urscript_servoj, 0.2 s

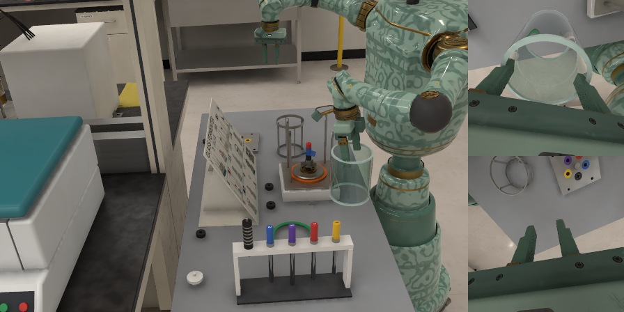R joints 114 76 -103 116 -121 115 -58, 387 -373 341, 0 0 -100, 87 -49 0, 32. L joints 90 53 -95 130 125 -114 75, 322 223 242, -13 11 -98, -64 -77 0, 94. Torso joints 398. Base. Camera 891 1385 982, -16 -85 -50, -97 22 -6
servoj([1.9914, 1.3213, -1.7897, 2.0279, -2.1047, 2.0002, -1.0164]) # right
rq_move(180) # right
servoj([1.5650, 0.9227, -1.6637, 2.2641, 2.1875, -1.9819, 1.3029]) # left
rq_move(37) # left
set_torso([0.398])
set_base([0.000, 0.000, 0.0000])

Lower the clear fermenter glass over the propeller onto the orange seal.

servoj([1.9860, 1.3231, -1.7911, 2.0293, -2.1044, 1.9929, -1.0132]) # right
servoj([1.7192, 0.8576, -1.6243, 2.2623, 2.4120, -2.0794, 1.3105]) # left
rq_move(1) # left
set_torso([0.400])
set_base([0.000, 0.000, 0.0006])
